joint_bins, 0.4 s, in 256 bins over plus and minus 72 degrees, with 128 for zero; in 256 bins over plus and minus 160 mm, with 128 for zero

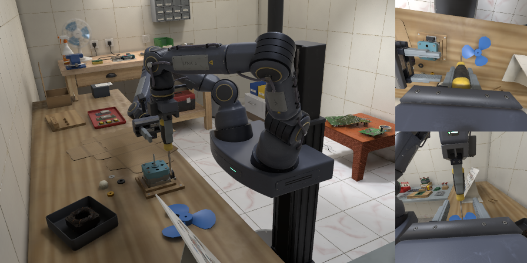R joints 33 54 49 109 49 41 49, 434 47 229, -3 100 -5, 100 3 0, 56. L joints 20 33 62 95 -44 86 -126, 430 111 251, 0 0 -100, -4 100 0, 29. Torso joints 501. Base. Camera 698 995 640, -36 -85 -38, -91 40 -5

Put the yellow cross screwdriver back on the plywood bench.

124 131 129 128 130 123 126 129 128 128 128 128 128 128 128 0 128 128 128 128
